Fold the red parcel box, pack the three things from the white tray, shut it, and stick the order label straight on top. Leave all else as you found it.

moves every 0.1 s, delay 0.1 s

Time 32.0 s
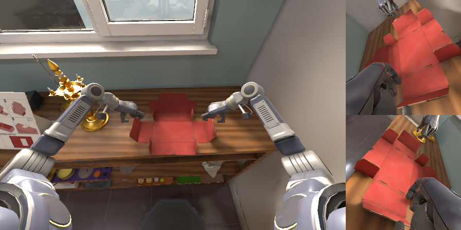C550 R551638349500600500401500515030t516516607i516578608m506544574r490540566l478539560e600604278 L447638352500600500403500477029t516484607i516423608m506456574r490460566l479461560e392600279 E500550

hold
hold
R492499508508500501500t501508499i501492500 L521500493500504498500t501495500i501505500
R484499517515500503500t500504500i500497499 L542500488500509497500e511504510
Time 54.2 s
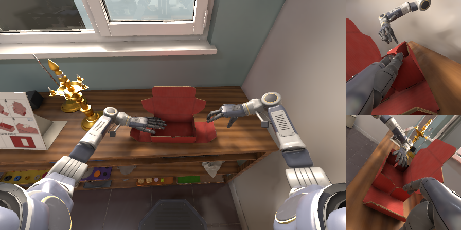C550 R559637346469595505406469516096t516488623i523605624m506606625r490541566l479539560e601610269 L468660346547587489412548498029t553395573i527357597m504346602r482355597l459377584e410616281 E500550

Ll500500498
hold
Lt499501503l502500501
Lt499501503
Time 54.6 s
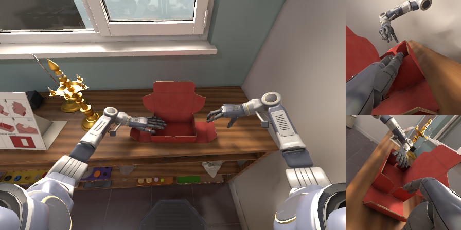C550 R559637346469595505406469516096t515488623i524606624m506607625r490541566l479539560e601610268 L468660346547588488412547497029t555395573i527357597m504346602r482355597l458377581e410616281 E500550

hold
Lt500502503l501501502
Ll501501503
hold
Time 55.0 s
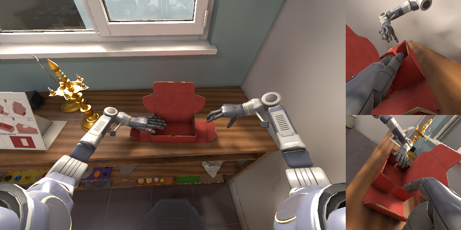C550 R559637346469595505406469516096t515488623i524606624m506607625r490541566l479539560e601610268 L468660346547587488412547497029t554396574i527357597m504346602r482355597l460375581e410616281 E500550

Ll501502503
hold
Lt501501502l500502503
Ll500502504
hold
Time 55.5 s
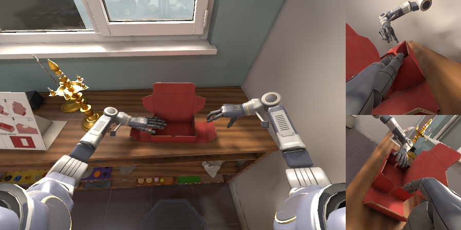C550 R559637346469595505406469516096t515488623i524606624m506607625r490541566l479539560e601610268 L468660346547587488412547497030t556396575i527357597m504346602r482355597l461375582e410616281 E500550

Lt501502502l500504505
Ll499505506
Lt500501502
Ll498503503
